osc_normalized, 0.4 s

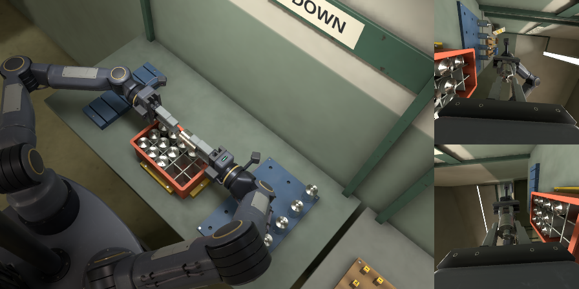R 436 -68 198, -1 100 -1, 0 -1 -100, 35. L 437 14 199, 0 -100 1, 0 1 100, 21. Base. Camera 79 -458 1138, 37 32 -87, 69 -72 3

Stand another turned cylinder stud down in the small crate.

[0.000, 0.002, 0.000, 0.013, 0.001, 0.000, 1.00, 0.001, -0.125, 0.001, 0.000, 0.000, 0.000, 0.61, 0.000, 0.000, 0.000]
